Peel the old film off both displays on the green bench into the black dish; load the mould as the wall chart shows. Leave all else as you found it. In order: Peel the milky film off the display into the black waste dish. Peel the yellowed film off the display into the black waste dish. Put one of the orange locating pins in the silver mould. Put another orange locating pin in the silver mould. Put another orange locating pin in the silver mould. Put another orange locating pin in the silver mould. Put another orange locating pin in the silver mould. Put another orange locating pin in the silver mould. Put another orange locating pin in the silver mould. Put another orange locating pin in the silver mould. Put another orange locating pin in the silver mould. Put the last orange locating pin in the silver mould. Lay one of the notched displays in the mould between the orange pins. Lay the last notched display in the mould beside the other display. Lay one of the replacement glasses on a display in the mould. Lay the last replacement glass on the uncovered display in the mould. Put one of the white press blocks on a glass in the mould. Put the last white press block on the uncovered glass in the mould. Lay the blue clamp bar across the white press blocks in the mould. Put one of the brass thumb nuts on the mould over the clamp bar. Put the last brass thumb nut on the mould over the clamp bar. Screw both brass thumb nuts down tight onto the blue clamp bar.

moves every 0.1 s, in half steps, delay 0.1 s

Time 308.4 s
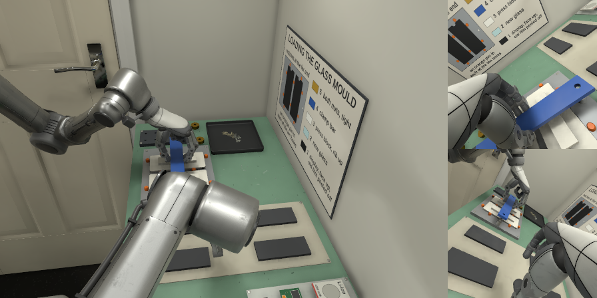C535 R498629359500599512502488599024t515523622i517579623m507547580r489543571e453579254 L470639433500600500401500485031t515474634i526427635m507426635r489453560e377636456

L497506499t499486497
L497508499t499486497
L497508499t499486496
L499508498t499486497
L497506499t499486497
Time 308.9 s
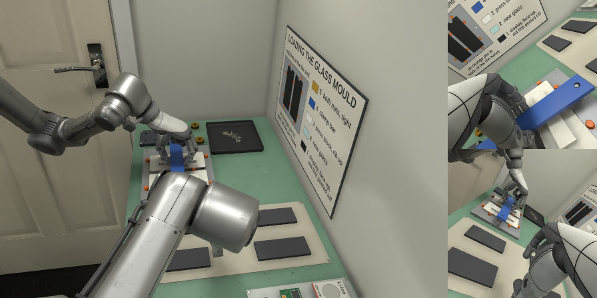C535 R498629359500599512502488599024t515523622i517579623m507547580r489543571e453579254 L470642433500600500401500485031t515474634i526426635m507427635r489453560e375637456

L498506501t499486497
L498506501t499486497
L497506499t499486496i500505499
Lt499486496
Lt499486497
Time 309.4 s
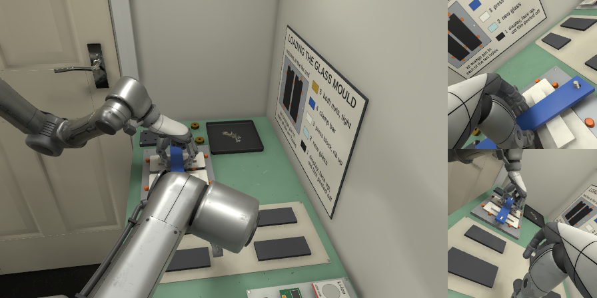C535 R498629359500599512502488599024t515523622i517579623m507547580r489543571e453579254 L470644433500600500401500485031t515474634i526426635m507426635r489453560e374637455

Lt499486497
Lt499486497
Lt499493499i499503500m500504499
Lt500500499i499500500m500501500
Lt500501500i500499500m500499500
hold
L498498501t500501500i501499500m500499500
